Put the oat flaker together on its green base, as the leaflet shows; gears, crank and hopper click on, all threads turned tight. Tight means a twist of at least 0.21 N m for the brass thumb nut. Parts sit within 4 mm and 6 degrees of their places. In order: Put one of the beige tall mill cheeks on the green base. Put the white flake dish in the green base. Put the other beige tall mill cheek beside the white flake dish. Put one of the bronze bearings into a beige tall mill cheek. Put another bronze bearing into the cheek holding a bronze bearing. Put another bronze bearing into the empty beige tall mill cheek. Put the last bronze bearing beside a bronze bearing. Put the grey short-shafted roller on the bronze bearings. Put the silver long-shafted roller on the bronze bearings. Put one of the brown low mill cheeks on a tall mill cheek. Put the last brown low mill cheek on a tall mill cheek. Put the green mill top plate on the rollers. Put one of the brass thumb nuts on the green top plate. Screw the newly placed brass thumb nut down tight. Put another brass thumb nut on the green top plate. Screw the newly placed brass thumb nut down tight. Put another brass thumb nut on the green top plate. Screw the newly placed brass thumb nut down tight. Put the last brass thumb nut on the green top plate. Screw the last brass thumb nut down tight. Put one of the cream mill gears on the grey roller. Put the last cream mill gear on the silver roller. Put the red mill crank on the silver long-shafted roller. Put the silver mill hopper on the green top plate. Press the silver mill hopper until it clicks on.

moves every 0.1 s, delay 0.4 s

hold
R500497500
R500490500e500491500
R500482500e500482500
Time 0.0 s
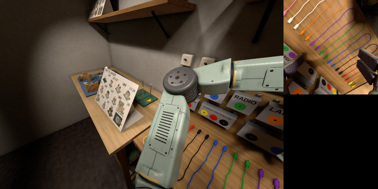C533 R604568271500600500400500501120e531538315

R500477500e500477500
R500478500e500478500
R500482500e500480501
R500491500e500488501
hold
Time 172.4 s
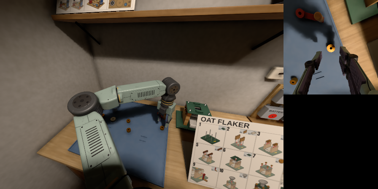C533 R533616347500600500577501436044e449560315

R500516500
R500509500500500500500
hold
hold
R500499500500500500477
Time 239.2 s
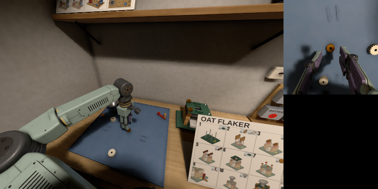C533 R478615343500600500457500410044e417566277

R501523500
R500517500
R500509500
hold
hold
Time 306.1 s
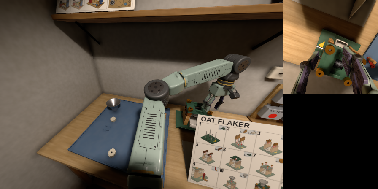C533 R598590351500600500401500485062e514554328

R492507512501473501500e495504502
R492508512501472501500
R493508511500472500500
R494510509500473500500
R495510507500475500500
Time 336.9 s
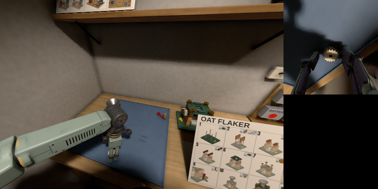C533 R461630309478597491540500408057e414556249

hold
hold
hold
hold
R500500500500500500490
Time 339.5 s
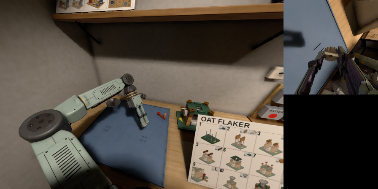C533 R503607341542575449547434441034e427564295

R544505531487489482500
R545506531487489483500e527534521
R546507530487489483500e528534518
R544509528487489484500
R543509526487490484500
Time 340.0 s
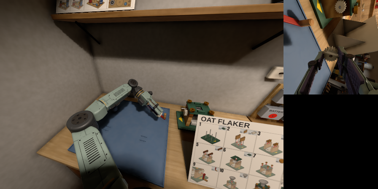C533 R526607358571543444531410469034e440581312

R537508520490492487500
R533507513493493491500
R526504505497496495500
R520501500
R512501499
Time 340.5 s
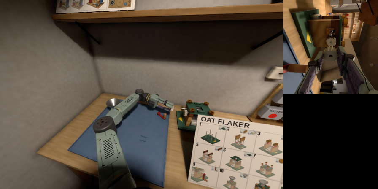C533 R550611373587507451506400496034e455600321

hold
hold
hold
hold
hold
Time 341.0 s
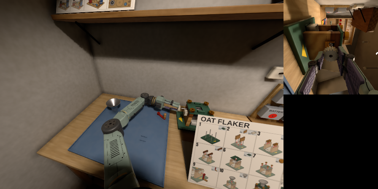C533 R560613375589500455500400500034e463606323

R502500499
R504500499500500501500
R506500499
R506499499
R506500498
R506500498
R506500498
R506500499
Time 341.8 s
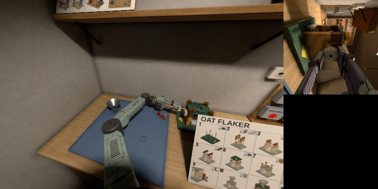C533 R562613375589501455501400500034e463606323

R506500499
R506500499
R506499499
R505499499
R506499499
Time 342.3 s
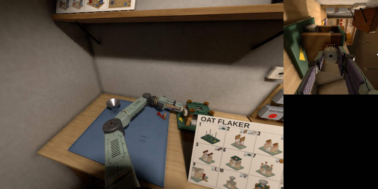C533 R565613374589501455501400500034e464606324

R507500498
R507500498
R506500498
R506499499
R506499499
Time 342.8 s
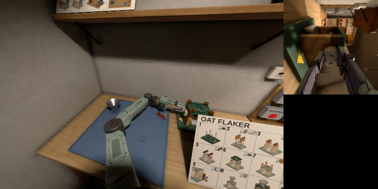C533 R568613373589501455501400500034e465606324

R506500498
R507499498e501497501
R500500500e500500500
hold
hold
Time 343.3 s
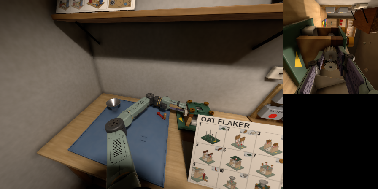C533 R570613373589501455501400500034e467607325

hold
hold
hold
R500500500
hold
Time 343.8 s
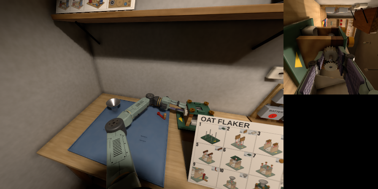C533 R570613373589501455501400500034e467607325

hold
hold
R500500500500500500513
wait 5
R496500500
R485499501
R476497499504503500500
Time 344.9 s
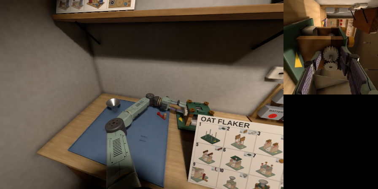C533 R570613373589501455501400500047e467607325

R475494494512509501500
R477493489519514501500
R478492485522516501500
R478492484523517502497
R478491484524517502500
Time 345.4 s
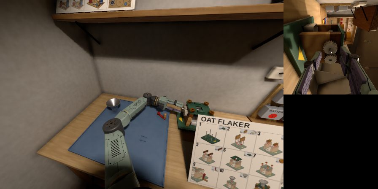C533 R564612373588503453501400496047e464606324

R478491484523517502500
R478492485523517502500
R477492488523517502500
R476493491522517502500e493473498
R474494495522517502500e493474497
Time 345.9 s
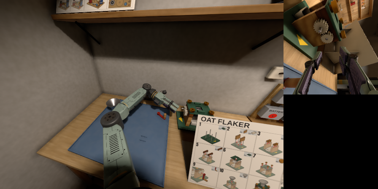C533 R552608365572528436496410457044e464596326

R474497501522516502500
R475499509523517501500e499477499
R480505517523517502500e505474501
R485507522523516502500e507471501
R489510524523517502500e508472500
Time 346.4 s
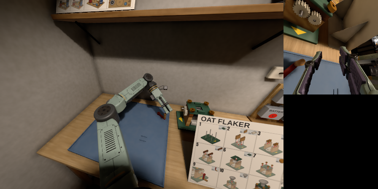C533 R539605360550557435481434427044e460584325

R492512525523516502500e506478499
R495513526523516502500
R496514525523516502500
R498515524523516501500
R500515520519514501500
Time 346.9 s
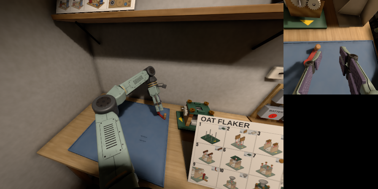C533 R530608370531582452458467416044e461570325

R501514514513509501500
R501512508508505501500
R501507503
R500502501
hold
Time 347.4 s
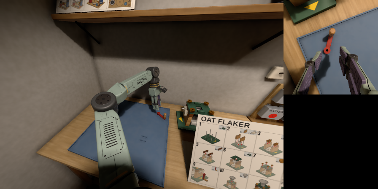C533 R529615382519596479436496423044e462566324

hold
R502507499
R504516498
R505522497
R505523497
R504520497501500499500
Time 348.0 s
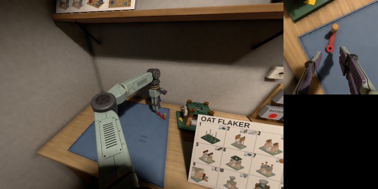C533 R529618383518597483434499425044e461567324

R503515497
R501508498
R501503499
hold
R500500500500500500470
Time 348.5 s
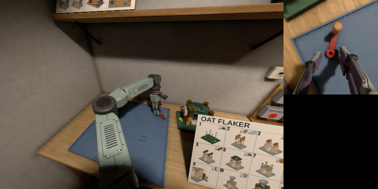C533 R531628382518597484434500425044e460572324

R500500500
hold
hold
hold
hold
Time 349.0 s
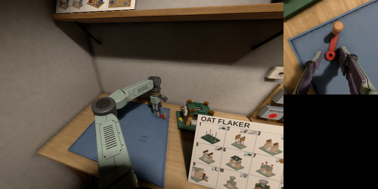C533 R532630382519597484434501425041e460573324

hold
R500500500500500500491
hold
hold
hold
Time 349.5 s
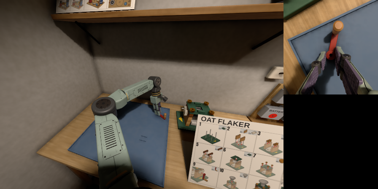C533 R532630382519597484434501425022e460573324

hold
R500490500499498500500
R500482500498495500500
R501483499496487499500
R502490499494480497500
R502493500492475497500
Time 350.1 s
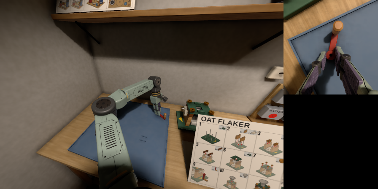C533 R532630382519597484434500425021e460573324

R503493500491474497500
R503493499490474497500
R503493499490474497500
R504494499489475497500
R506494498488476498500
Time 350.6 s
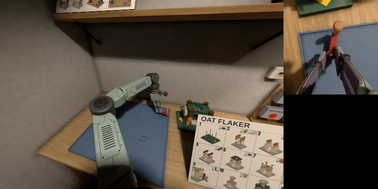C533 R533623381527595482461494408021e459571323

R505494498487475498500
R505495498487475498500
R505495499487476498500
R507496498486477498500
R507496498485477498500
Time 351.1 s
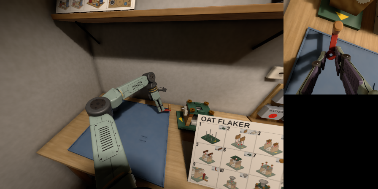C533 R535619381540589479505475403021e456571322

R506496498484477498500e496499498
R506496499483477498500e496498497
R506496499483478498500
R507497498483479498500
R507496498482479499500
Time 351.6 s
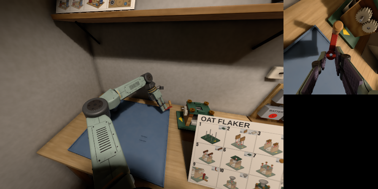C533 R538617380553582477542452423021e453571320

R507497498481480499500
R507497498480480499500
R507498498480480498500
R507497498480481499500
R507498498479482499500
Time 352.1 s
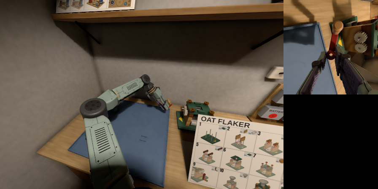C533 R542615379564573476564432464021e451571319

R507498498478483499500
R507498499478483499500
R507498498478483499500
R507498498477484499500
R507498498477485499500
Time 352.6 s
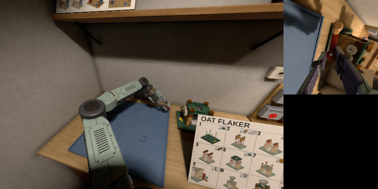C533 R545614378574562474567427515021e450572318

R507498498476486499500
R507499498476487499500
R507499498475487499500e500499500
R507499498476488500500e500499500
R507498498475488500500e500500500
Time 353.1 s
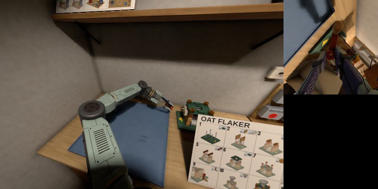C533 R549613377583550474554442561021e449573318

R507499499475489499500
R507499499474490499500
R507499498475491499500
R507499498476491499500
R507499498478493499500
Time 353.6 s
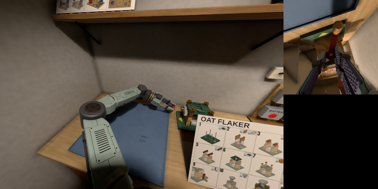C533 R553613376589537474536478591021e449574318

R510499498486496500500
R513500497494498500500
R510499497498499500500
hold
hold
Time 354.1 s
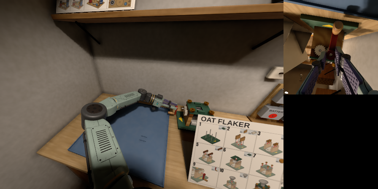C533 R557612375593524474522518596021e449576318

hold
R500500500
R502500500
R504500500500500499500
R505500499
R505500499
R505500499
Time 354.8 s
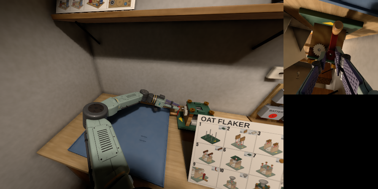C533 R560612374594524475521521596021e450576319

R506500499
R506500499
R505500498
R505500499
R505500499
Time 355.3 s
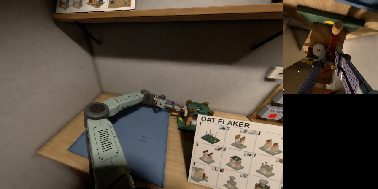C533 R562612374594523475521521596021e451577320

R505500499
R505500499
R505500499
R505500499
R506500498
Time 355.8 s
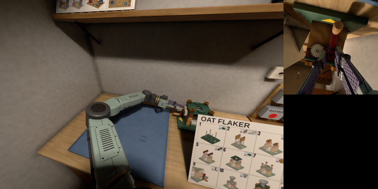C533 R565612373594523475521521596021e452577321

R507500498
R500500500
hold
hold
hold
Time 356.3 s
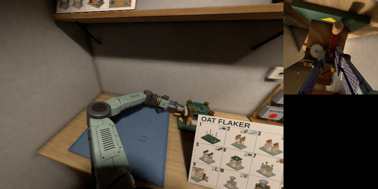C533 R567612373594523475521521596021e453577321

hold
hold
R499500500
R497500501
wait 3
R499500500500500500514
hold
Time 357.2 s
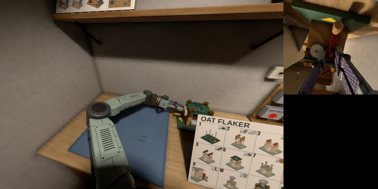C533 R566612373594523475521521596021e453577321

hold
hold
hold
hold
R499500500
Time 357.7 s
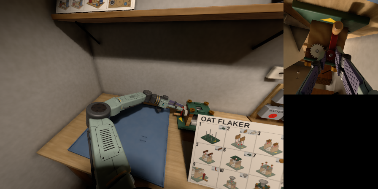C533 R566612373594523475521521596026e453577321

R492498502
R485495503501501502515
R488487502503501508500
R498480498506502515534
R508474495508503521500
R514472494508503524540e528438496
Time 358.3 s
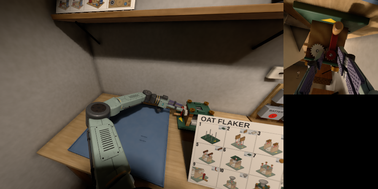C533 R564612373594523475521521596035e452577320

R517473493509503525533e531446495
R520476492509503525540e533457496
R522478491509503525535e537466498
R525480491509503525536e543470500
R528485490509503525500e546478502
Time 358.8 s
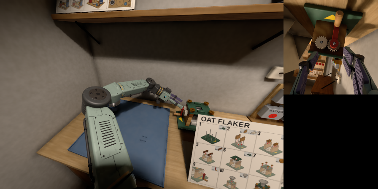C533 R564601372582551475519517597066e458554318

R529489490509503525500e548488505
R530496489509503525500e552496507
R530504490509502525500e555501506
R526513491509502524500e554507507
R519520493508502522500e547513507
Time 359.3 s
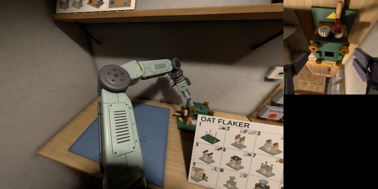C533 R576590368550585483519509598110e479536318

R511521496506502516500e532516507
R505517499504502509500e516515506
R501509500e505509504
hold
R500501500500500500500
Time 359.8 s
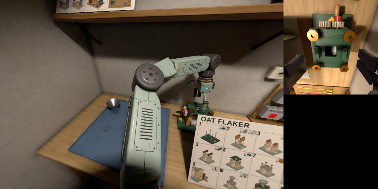C533 R590594363508600496520502598120e506538322

hold
hold
R500502500
R500504500e499507504
R500506500e497509505
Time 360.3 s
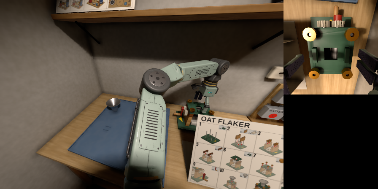C533 R591598363500600500522500598120e510542323

R501506500500499500500e499509505
R501505500e499509504
R501505499e499509504
R499505500e498508504
R500505500e499508504
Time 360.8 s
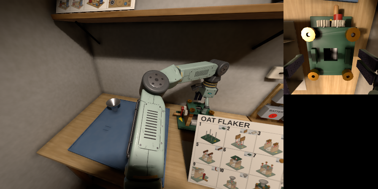C533 R591599363500600499522500598120e510544324

R500505501e500506503
R501506500e500504502
R500505500e500504502
R500505500e500502501
R500505500e500500500
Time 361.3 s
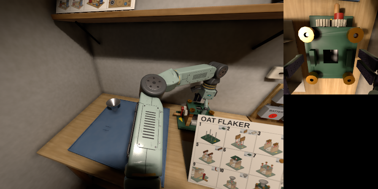C533 R591602363500600500521500598120e509548326

R500505499e500501501
R500505500e499503501
R500506500e500502501
R500506500e500502501
R500505500e500502501
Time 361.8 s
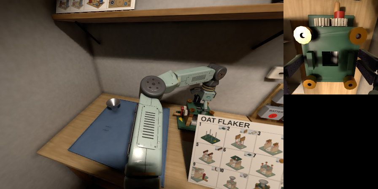C533 R592605363500600500521500598120e509550327

Re500502501
R500501500
hold
hold
R500500500500500500480
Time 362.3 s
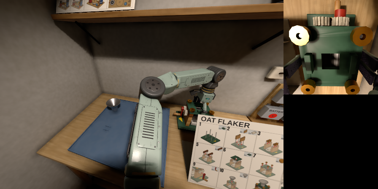C533 R592608363500600500521500598120e508551328

hold
hold
hold
hold
hold
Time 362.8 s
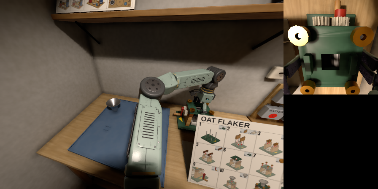C533 R592608363500600500521500598116e508551328

hold
hold
hold
hold
hold
